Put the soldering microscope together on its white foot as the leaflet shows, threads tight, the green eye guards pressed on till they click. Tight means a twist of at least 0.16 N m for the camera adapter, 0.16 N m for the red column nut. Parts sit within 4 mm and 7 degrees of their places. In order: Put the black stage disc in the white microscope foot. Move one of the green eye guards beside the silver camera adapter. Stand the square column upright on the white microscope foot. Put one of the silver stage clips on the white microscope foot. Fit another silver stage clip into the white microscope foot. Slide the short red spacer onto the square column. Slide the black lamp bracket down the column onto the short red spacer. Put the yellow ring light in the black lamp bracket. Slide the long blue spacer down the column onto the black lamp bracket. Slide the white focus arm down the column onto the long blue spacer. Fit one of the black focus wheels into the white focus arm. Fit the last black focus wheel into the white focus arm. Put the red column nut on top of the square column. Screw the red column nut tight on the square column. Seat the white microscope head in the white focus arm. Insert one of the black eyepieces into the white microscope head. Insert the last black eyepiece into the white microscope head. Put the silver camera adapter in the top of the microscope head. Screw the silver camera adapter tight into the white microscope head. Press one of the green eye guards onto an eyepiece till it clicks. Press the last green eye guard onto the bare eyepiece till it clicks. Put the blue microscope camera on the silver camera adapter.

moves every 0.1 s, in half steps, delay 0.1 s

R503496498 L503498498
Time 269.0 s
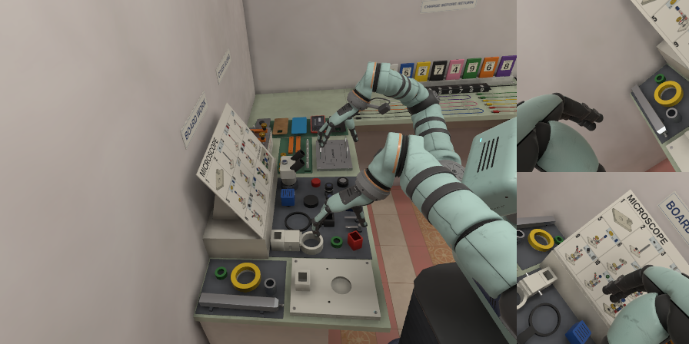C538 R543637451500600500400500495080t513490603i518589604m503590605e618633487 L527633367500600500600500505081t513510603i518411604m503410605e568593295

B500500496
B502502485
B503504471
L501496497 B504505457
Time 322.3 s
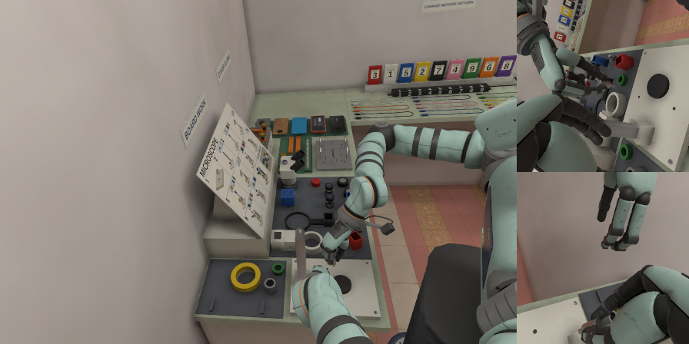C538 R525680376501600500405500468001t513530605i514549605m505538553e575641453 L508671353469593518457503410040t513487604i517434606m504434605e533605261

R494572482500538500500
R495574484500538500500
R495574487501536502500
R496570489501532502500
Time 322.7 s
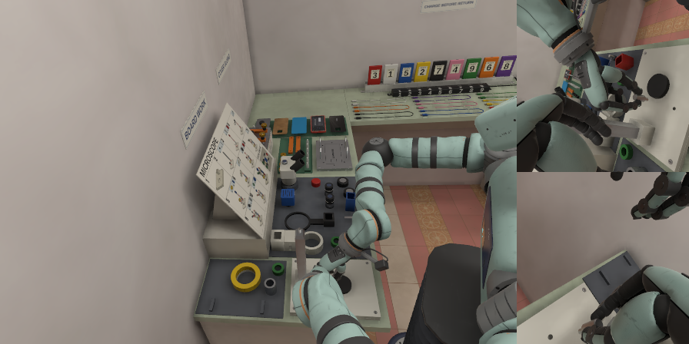C538 R523697372501600500400501496001t513530605i514549605m505538553e571650444 L508671353469593518457503410040t513487604i517434606m504434605e533605261

R500560493500522500500
R502544499500510500500
R503524501
hold
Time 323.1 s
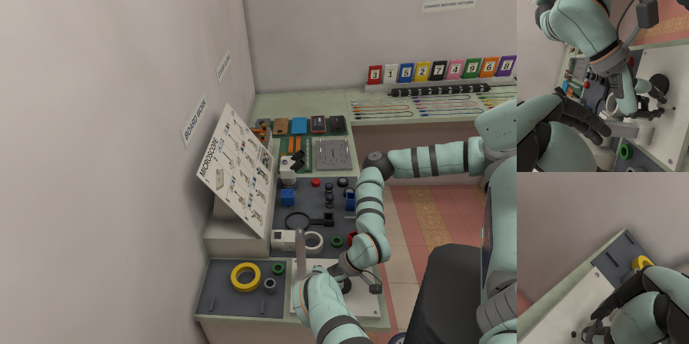C538 R523707371501600500400501506001t513530605i514549605m505538553e571656440 L508671353469593518457503410040t513487604i517434606m504434605e533605261

hold
hold
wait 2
Rt502509497
R501496502
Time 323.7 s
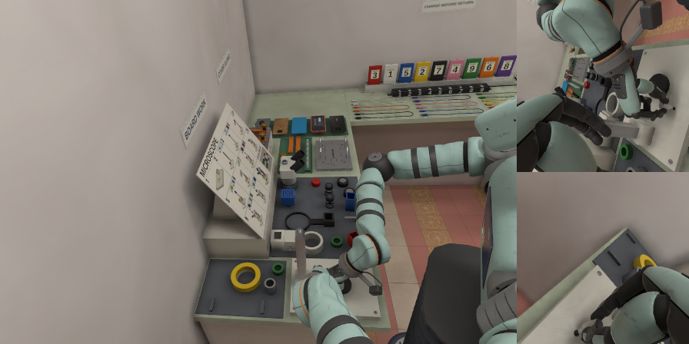C538 R523707371501600500400501506001t513530605i514549605m505538553e571656440 L508671353469593518457503410040t513487604i517434606m504434605e533605261

hold
hold
hold
R504498502500496500500
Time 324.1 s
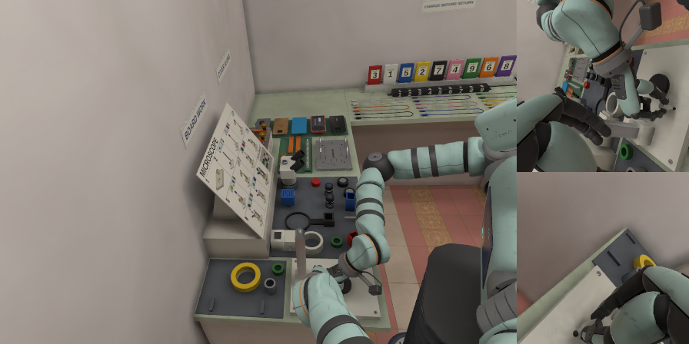C538 R523707371501600500400501506001t514530605i514549605m505538553e571656441 L508671353469593518457503410040t513487604i517434606m504434605e533605261

R504498502501492502500
R503500501501490502500
R503500501500490500500
R503502501
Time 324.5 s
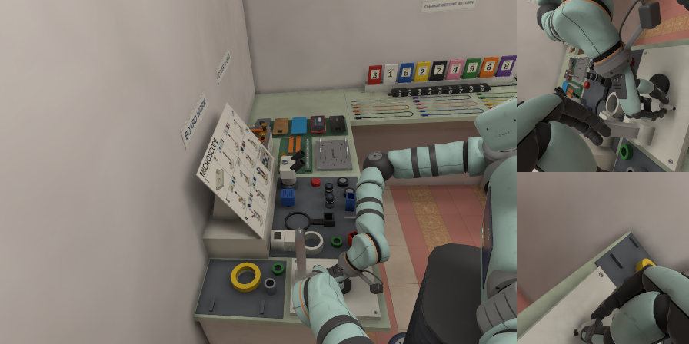C538 R523708372500600501400500500001t514530605i514549605m505538553e572656442 L508671353469593518457503410040t513487604i517434606m504434605e533605261

R503504501
R503502501
R503500501
R503502501
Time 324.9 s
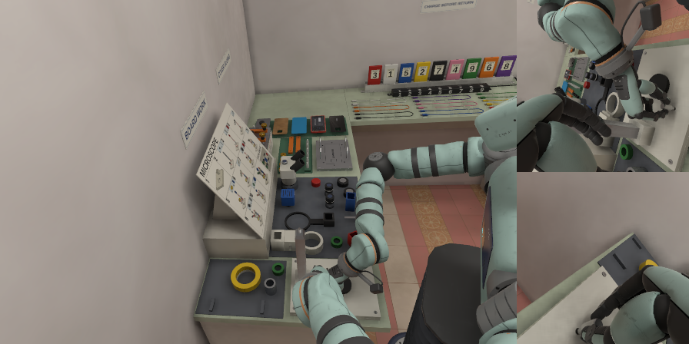C538 R523709372500600501400500499001t514530605i514549605m505538553e572657442 L508671353469593518457503410040t513487604i517434606m504434605e533605261

R503504501
R503506501
R503508501
R504508502t498504499
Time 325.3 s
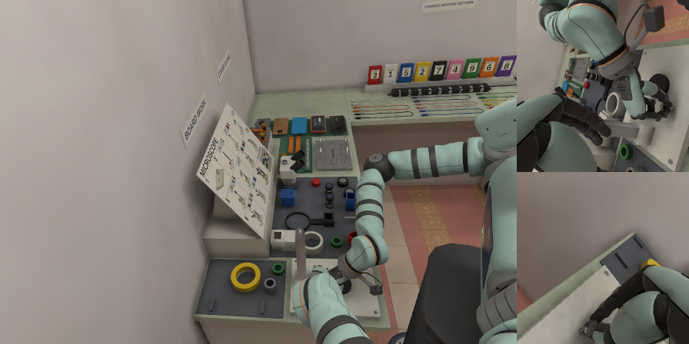C538 R522711371500600501400500499000t515536603i514546604m505538553e572658442 L508671353469593518457503410040t513487604i517434606m504434605e533605261

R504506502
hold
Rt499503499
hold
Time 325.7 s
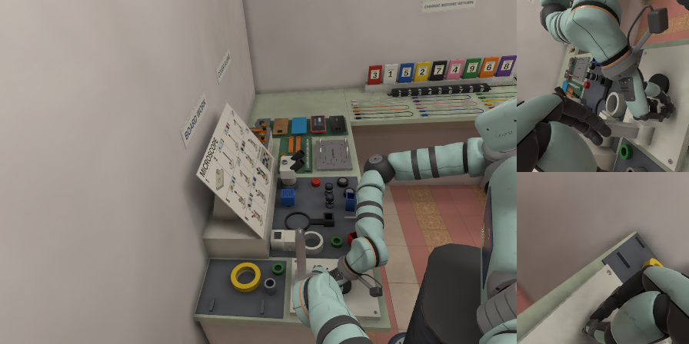C538 R522711371500600501400500499000t514536603i514546604m505538553e573659441 L508671353469593518457503410040t513487604i517434606m504434605e533605261

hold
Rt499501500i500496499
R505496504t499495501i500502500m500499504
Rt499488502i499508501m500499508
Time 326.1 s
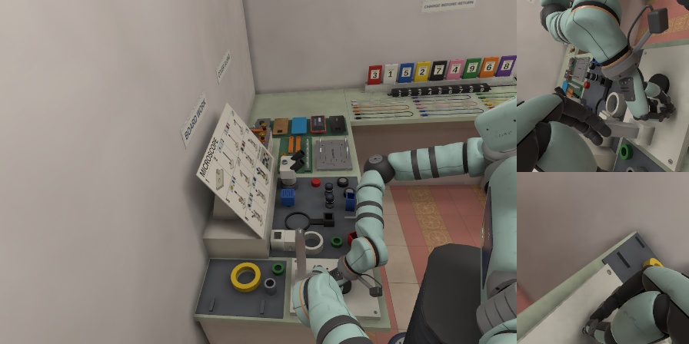C538 R523712372500600501400500499000t514535603i514546604m505537554e573659442 L508671353469593518457503410040t513487604i517434606m504434605e533605261

R503496501t499487501i499511501m500499505
Rm500500503
R503492501m500500502
R506468506500502500500
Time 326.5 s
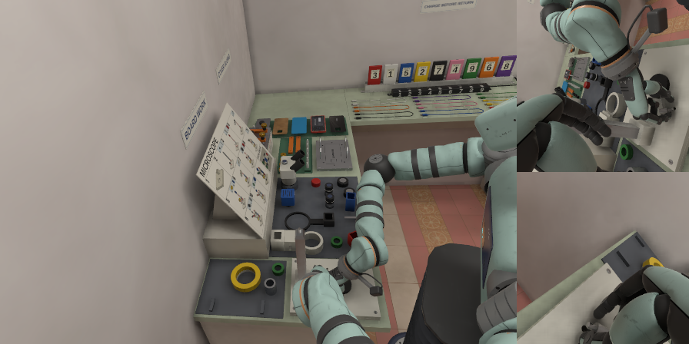C538 R523711372500600501400500499011t513523604i513556605m505537559e573658442 L508671353469593518457503410040t513487604i517434606m504434605e533605261

R511448519500506500500m500500502
R528460551500520500500m500500502
R544482581500532500500
R550494596500536500500
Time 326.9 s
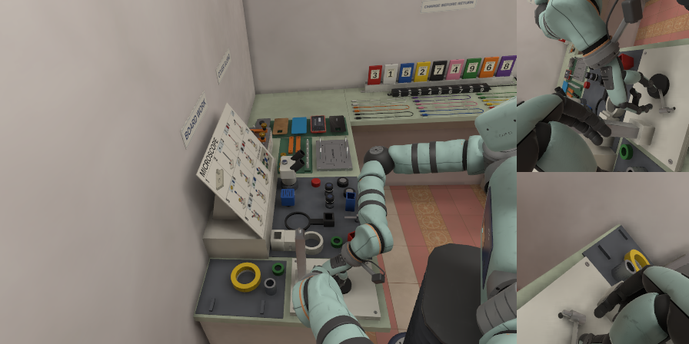C538 R528704382500600500401500512011t513522604i513557605m505536562e575654450 L508671353469593518457503410040t513487604i517434606m504434605e533605261

R552498599500538500500e538486564
R552498599502540499500
R551498598502540499500
R551498598502538499500
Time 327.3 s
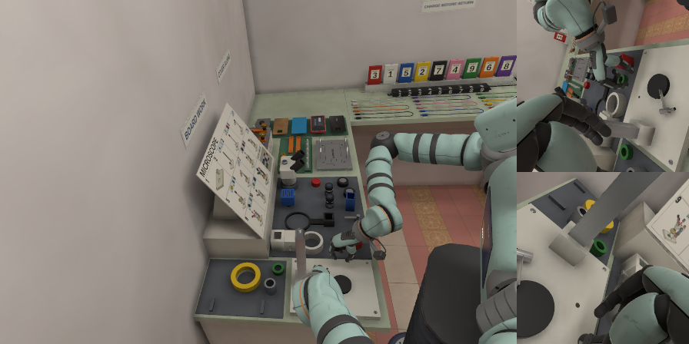C538 R539704403500600500408500540012t513522604i513557605m505536562e585651464 L508671353469593518457503410040t513487604i517434606m504434605e533605261

R551498598501538497500
R551498598501540497500
R552498599502540499500
R552498599502538499500
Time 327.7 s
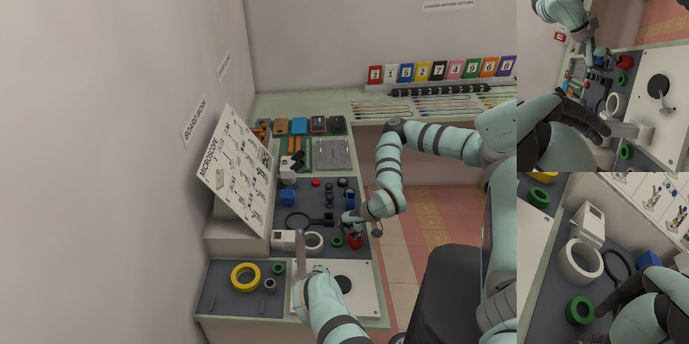C538 R549703424500600500424500565012t513522604i513557605m505536562e598647476 L508671353469593518457503410040t513487604i517434606m504434605e533605261

R551498598502538499500
R549498594500538500500
R545502583500534500500
R530518554502522499500
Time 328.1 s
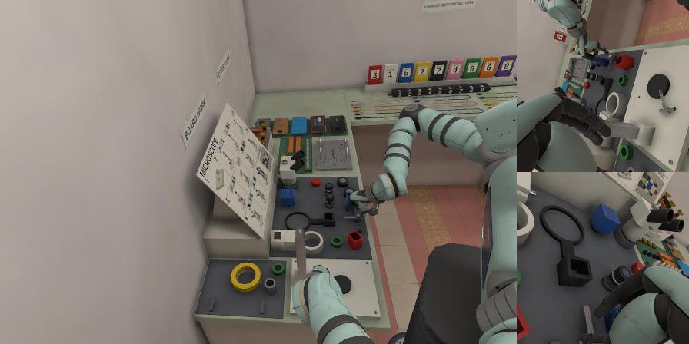C538 R560704444500600499444501583012t513522604i513557605m505536562e615642485 L508671353469593518457503410040t513487604i517434606m504434605e533605261

R514530524502510499500
R504522507
hold
hold
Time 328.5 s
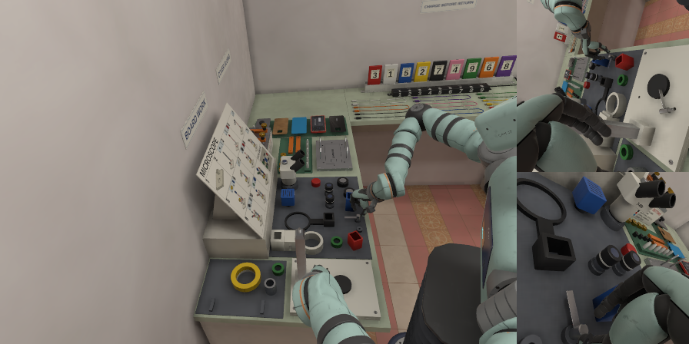C538 R561708447500600500448500585012t513522604i513557605m505536562e617645485 L508671353469593518457503410040t513487604i517434606m504434605e533605261

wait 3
R502498499
hold
hold
R502510499500502500500t500502500i500497500
R502522499t500504500i500495500
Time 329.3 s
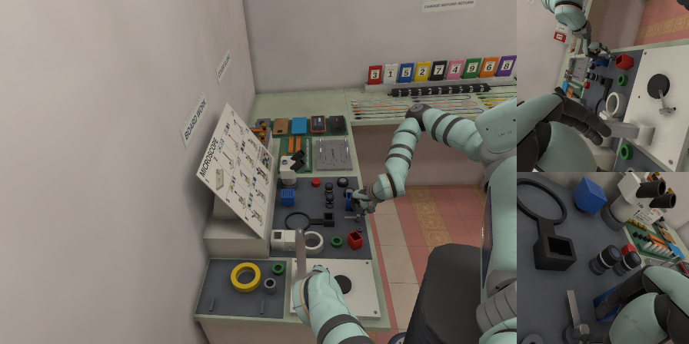C538 R561709447500600500448500585011t513523604i513557605m505536562e616645485 L508671353469593518457503410040t513487604i517434606m504434605e533605261

R502522499501504502500t500504500i500495500
R502516499t500504500i500495500
R502508499t499504500i500494500
Ri501494500
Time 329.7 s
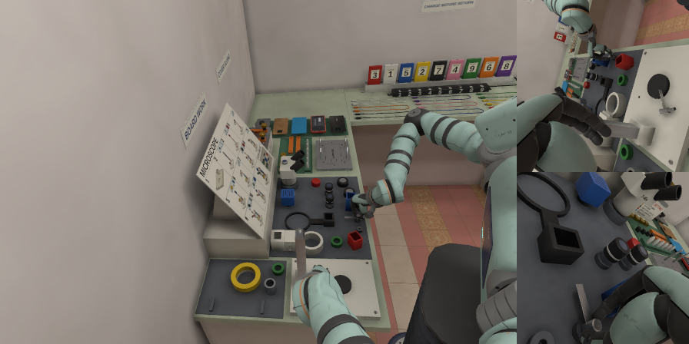C538 R561714447500600500449500586004t513527604i513551606m505536562e616649484 L508671353469593518457503410040t513487604i517434606m504434605e533605261

Rt500504500i500500499
Rt501502499i501496498
Rt501506498i501492497m500500498
Ri501491498m500500497
